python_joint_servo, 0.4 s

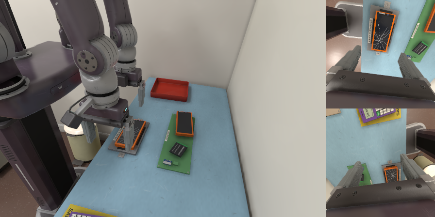R joints 3 12 28 123 -1 17 -88, 336 -205 206, 0 0 -100, -100 7 0, 94. L joints -35 21 22 119 0 18 -60, 315 13 192, 0 0 -100, 100 -8 0, 94. Torso joints 800. Base. Camera 494 -506 540, -7 82 -57, 99 13 7
right.servo_j([0.056, 0.208, 0.491, 2.140, -0.010, 0.300, -1.544])
right.gripper.move(0.094)
left.servo_j([-0.604, 0.374, 0.378, 2.078, -0.005, 0.309, -1.040])
left.gripper.move(0.094)
torso.move(0.800)
base.move(0.000, 0.000, 0.000)

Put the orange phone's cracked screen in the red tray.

right.servo_j([0.057, 0.216, 0.485, 2.145, -0.010, 0.292, -1.545])
left.servo_j([-0.603, 0.378, 0.381, 2.078, -0.006, 0.301, -1.040])
torso.move(0.765)
